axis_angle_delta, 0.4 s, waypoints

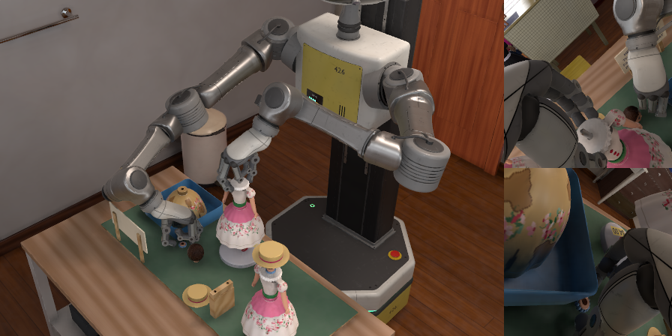R 697 -16 16, 12 20 -97, -80 60 3, 18, tips 16 27 122, 18 75 124, 7 47 80, -11 43 72. L 604 111 250, 0 0 -100, -97 24 0, 38, tips 14 -23 134, 26 -77 135, 7 -78 136, -11 -46 60. Base. Camera 1463 1016 1239, -56 -56 -61, -70 71 -1

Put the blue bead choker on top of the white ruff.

right position: 0.0 0.0 -0.2; gripper: 1.8; thumb: 0.0 -0.1 0.0; index: 0.0 0.0 0.0; middle: 0.0 0.0 0.0; ring: 0.0 0.0 0.0
left position: -0.1 0.0 -0.1; gripper: 2.3; thumb: -0.4 -1.1 -0.2; index: 0.0 0.4 0.0; middle: 0.1 0.6 -0.1; ring: 0.0 0.1 0.1
base: 0.0 0.0 0.0
